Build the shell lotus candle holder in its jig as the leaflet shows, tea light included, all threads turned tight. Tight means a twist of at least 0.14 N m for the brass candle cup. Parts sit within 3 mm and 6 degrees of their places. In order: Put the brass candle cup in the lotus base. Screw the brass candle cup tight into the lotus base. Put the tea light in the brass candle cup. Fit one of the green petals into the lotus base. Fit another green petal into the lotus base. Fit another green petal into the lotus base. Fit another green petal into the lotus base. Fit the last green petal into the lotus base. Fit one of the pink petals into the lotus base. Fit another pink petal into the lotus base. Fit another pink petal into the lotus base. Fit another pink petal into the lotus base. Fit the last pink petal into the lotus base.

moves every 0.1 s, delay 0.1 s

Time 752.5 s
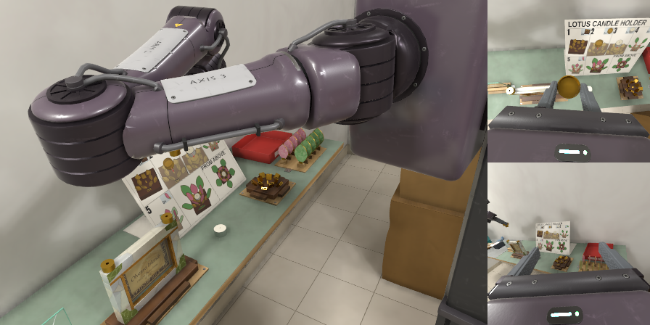C529 R611579553401512508510513599110e682524474 L461585438454580539565500576042e467534340

B525441517
B526441517
B526441517
B525442516
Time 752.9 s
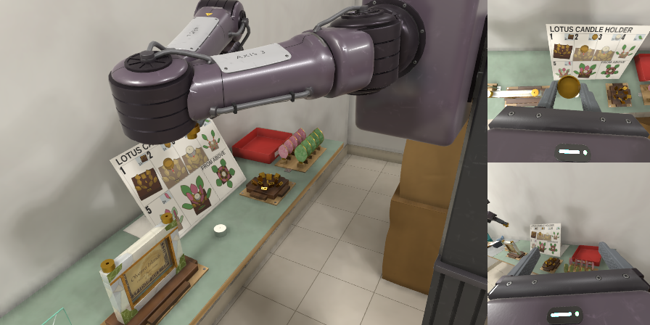C529 R611579582401512503505513599110e686524506 L467585459452580537561500580042e478534361

B524443516
B523445515
B522448515
B520452513
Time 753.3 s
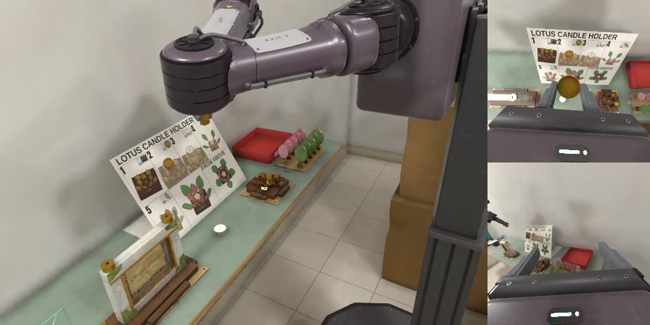C529 R611579605401512499501513599110e688524536 L472585476450580535557500582042e488534381

B519457512
B517461511
B514466510
B511472508
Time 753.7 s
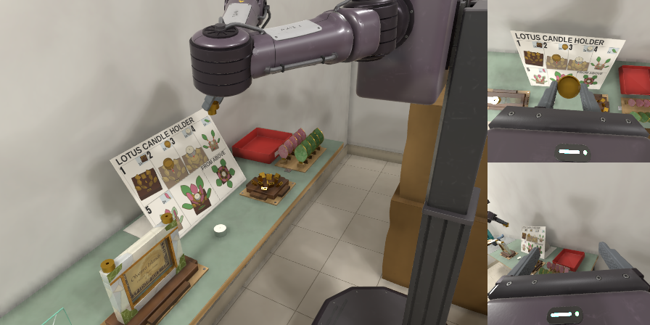C529 R609579624401512496497513599110e689523557 L475585490449580533554500584042e495534395

B509479506
B507485504
B504491502
hold
